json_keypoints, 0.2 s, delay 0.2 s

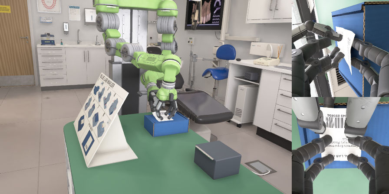R 584 -39 831, -18 0 -98, 1 100 0, 24, tips 19 -20 147, 18 20 146, -18 20 146, -18 -19 146. L 530 -40 844, 89 -11 -45, -44 12 -89, 31, tips 19 24 146, 18 -23 147, -18 -23 147, -18 25 146. Base. Camera 1533 -516 1216, -89 36 -27, 36 93 3
{"right": {"points": [606.3, -39.6, 948.7, 584.3, -61.3, 830.6, 584.5, -17.0, 830.8], "thumb": [18.8, -20.1, 146.9], "index": [18.4, 20.2, 146.3], "middle": [-18.4, 19.6, 146.3], "ring": [-18.4, -19.3, 146.2]}, "left": {"points": [423.5, -26.7, 897.6, 518.7, -36.9, 820.9, 541.0, -43.3, 866.3], "thumb": [18.5, 24.2, 145.6], "index": [18.4, -22.8, 146.8], "middle": [-18.4, -23.1, 146.6], "ring": [-18.4, 25.1, 145.8]}, "base": [0.0, 0.0, 0.000]}

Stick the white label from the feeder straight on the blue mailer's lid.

{"right": {"points": [605.8, -40.4, 938.6, 581.3, -62.1, 821.1, 581.6, -17.7, 821.2], "index": [18.4, 20.6, 146.9], "middle": [-18.4, 26.5, 148.5], "ring": [-18.4, -27.3, 149.2]}, "left": {"points": [423.2, -25.6, 893.7, 522.1, -36.8, 824.8, 536.3, -40.8, 853.2], "thumb": [18.5, 16.3, 143.3], "index": [18.4, -8.1, 141.9], "middle": [-18.4, -8.8, 141.8], "ring": [-18.4, 12.3, 142.5]}, "base": [0.0, -0.1, 0.000]}
